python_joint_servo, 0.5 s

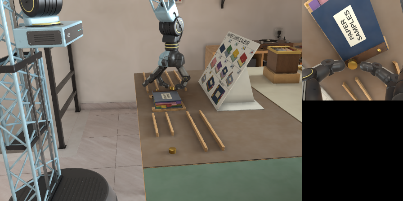R joints 35 54 36 118 -66 32 -102, 615 -50 46, 0 0 -100, -89 46 0, 32, tips 0 -29 158, 30 125 157, 0 26 160, -30 125 157. Torso joints 665. Camera 526 -1330 448, -1 94 -34, 100 -1 -3
arm.servo_j([0.609, 0.950, 0.629, 2.054, -1.157, 0.552, -1.778])
arm.gripper.move(0.032)
arm.move_thumb(0.000, -0.029, 0.158)
arm.move_index(0.030, 0.125, 0.157)
arm.move_middle(0.000, 0.026, 0.160)
arm.move_ring(-0.030, 0.125, 0.157)
torso.move(0.665)

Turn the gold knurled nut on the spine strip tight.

arm.servo_j([0.693, 1.012, 0.732, 2.050, -1.259, 0.634, -2.369])
arm.move_thumb(0.000, -0.029, 0.157)
arm.move_index(0.030, 0.126, 0.156)
arm.move_ring(-0.030, 0.126, 0.156)
